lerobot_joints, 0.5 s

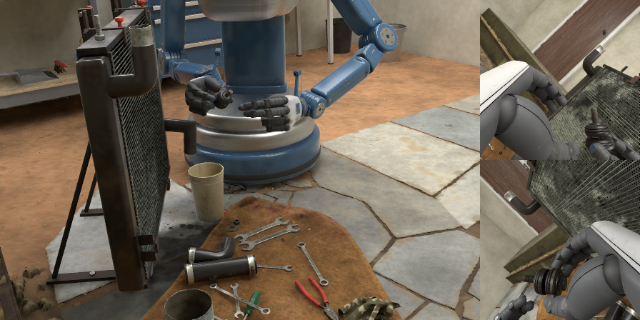R joints -8 12 -38 110 113 29 -30, 624 54 485, 65 75 -15, 76 -64 11, 44, tips 22 34 177, 34 99 177, 9 98 177, -14 61 79, -31 59 72. L joints -3 39 -35 100 44 24 67, 639 147 465, 42 -91 2, -89 -41 -21, 68, tips 21 -22 176, 34 -111 178, 9 -111 178, -14 -57 94, -30 -56 85. Torso joints 36. Camera 2071 504 942, -88 -24 -40, -24 97 -6
{"right_j1.pos": -7.8, "right_j2.pos": 11.9, "right_j3.pos": -37.8, "right_j4.pos": 110.4, "right_j5.pos": 113.1, "right_j6.pos": 29.0, "right_j7.pos": -29.5, "right_grip.pos": 32, "right_thumb_x.pos": 21.5, "right_thumb_y.pos": 33.7, "right_thumb_z.pos": 176.5, "right_index_x.pos": 33.6, "right_index_y.pos": 99.1, "right_index_z.pos": 177.5, "right_middle_x.pos": 8.8, "right_middle_y.pos": 98.2, "right_middle_z.pos": 177.3, "right_ring_x.pos": -14.2, "right_ring_y.pos": 60.9, "right_ring_z.pos": 79.3, "right_little_x.pos": -31.0, "right_little_y.pos": 59.2, "right_little_z.pos": 72.3, "left_j1.pos": -2.7, "left_j2.pos": 39.3, "left_j3.pos": -34.8, "left_j4.pos": 100.0, "left_j5.pos": 44.4, "left_j6.pos": 24.0, "left_j7.pos": 67.1, "left_grip.pos": 50, "left_thumb_x.pos": 21.3, "left_thumb_y.pos": -21.9, "left_thumb_z.pos": 176.2, "left_index_x.pos": 33.8, "left_index_y.pos": -111.2, "left_index_z.pos": 177.9, "left_middle_x.pos": 8.9, "left_middle_y.pos": -111.3, "left_middle_z.pos": 178.0, "left_ring_x.pos": -13.9, "left_ring_y.pos": -56.8, "left_ring_z.pos": 94.3, "left_little_x.pos": -30.0, "left_little_y.pos": -55.7, "left_little_z.pos": 84.9, "t1.pos": 35.6}

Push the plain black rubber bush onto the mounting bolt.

{"right_j1.pos": -5.1, "right_j2.pos": 12.9, "right_j3.pos": -41.1, "right_j4.pos": 113.9, "right_j5.pos": 124.5, "right_j6.pos": 42.6, "right_j7.pos": -39.7, "right_grip.pos": 21, "right_thumb_x.pos": 27.1, "right_thumb_y.pos": 74.2, "right_thumb_z.pos": 164.1, "right_index_x.pos": 30.3, "right_index_y.pos": 76.5, "right_index_z.pos": 170.7, "right_middle_x.pos": 8.7, "right_middle_y.pos": 80.3, "right_middle_z.pos": 171.3, "right_ring_x.pos": -14.4, "right_ring_y.pos": 61.3, "right_ring_z.pos": 78.7, "right_little_x.pos": -30.2, "right_little_y.pos": 58.8, "right_little_z.pos": 72.9, "left_j1.pos": 5.9, "left_j2.pos": 20.3, "left_j3.pos": -42.4, "left_j4.pos": 70.2, "left_j5.pos": 33.8, "left_j6.pos": 68.9, "left_j7.pos": 75.5, "left_grip.pos": 50, "left_thumb_x.pos": 21.3, "left_thumb_y.pos": -22.2, "left_thumb_z.pos": 176.2, "left_index_x.pos": 33.8, "left_index_y.pos": -111.3, "left_index_z.pos": 177.9, "left_middle_x.pos": 8.9, "left_middle_y.pos": -111.0, "left_middle_z.pos": 177.9, "left_ring_x.pos": -13.9, "left_ring_y.pos": -56.8, "left_ring_z.pos": 94.3, "left_little_x.pos": -30.5, "left_little_y.pos": -55.7, "left_little_z.pos": 84.3, "t1.pos": 35.5}
